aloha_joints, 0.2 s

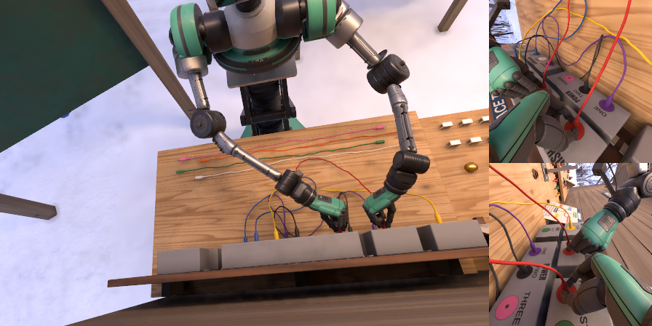R joints 68 0 -69 54 61 -21 -54, 668 176 166, 74 18 -64, 0 96 26, 0, tips 17 36 124, 16 58 125, 7 45 63, -10 43 56, -22 42 50. L joints 53 42 -34 74 69 -64 -106, 669 307 166, 74 23 -64, 5 92 38, 0, tips 14 -37 123, 17 -59 125, 7 -45 63, -10 -43 56, -22 -42 51. Torso joints 291. Base. Camera 750 26 1021, -37 -14 -92, 8 98 -18
[0.931, 0.734, -0.593, 1.299, 1.211, -1.114, -1.849, 0.00, 0.014, -0.037, 0.123, 0.017, -0.059, 0.125, 0.007, -0.045, 0.063, -0.010, -0.043, 0.056, -0.022, -0.042, 0.051, 1.193, 0.001, -1.212, 0.939, 1.069, -0.358, -0.951, 0.00, 0.017, 0.036, 0.124, 0.016, 0.058, 0.125, 0.007, 0.045, 0.063, -0.010, 0.043, 0.056, -0.022, 0.042, 0.050, 0.291, 0.000, 0.000, 0.000]

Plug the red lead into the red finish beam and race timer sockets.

[0.931, 0.736, -0.593, 1.303, 1.212, -1.116, -1.848, 0.00, 0.015, -0.055, 0.116, 0.019, -0.039, 0.116, 0.007, -0.045, 0.063, -0.010, -0.043, 0.055, -0.022, -0.042, 0.051, 1.193, 0.002, -1.212, 0.940, 1.069, -0.358, -0.950, 0.00, 0.019, 0.055, 0.116, 0.020, 0.038, 0.116, 0.007, 0.045, 0.063, -0.010, 0.043, 0.055, -0.022, 0.042, 0.050, 0.291, 0.000, 0.000, 0.000]
